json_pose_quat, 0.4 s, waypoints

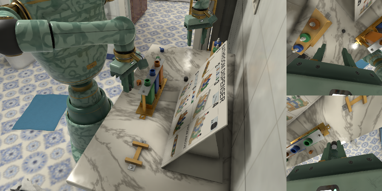R 495 -89 168, 0 -1 -100, 11 -99 0, 19. L 533 321 182, 1 1 -100, -63 -78 -1, 53. Base. Camera 925 -487 638, -50 55 -66, 76 64 -4
{"right": {"position": [0.495, -0.089, 0.168], "rotation": [0.003, 0.999, 0.053, -0.001], "gripper": 0.019}, "left": {"position": [0.533, 0.321, 0.182], "rotation": [0.005, -0.943, 0.332, -0.002], "gripper": 0.053}, "base": [0.000, 0.000, 0.000]}

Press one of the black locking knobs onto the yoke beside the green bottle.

{"right": {"position": [0.513, -0.036, 0.164], "rotation": [0.003, 0.999, 0.052, 0.002], "gripper": 0.000}, "left": {"position": [0.533, 0.322, 0.182]}}
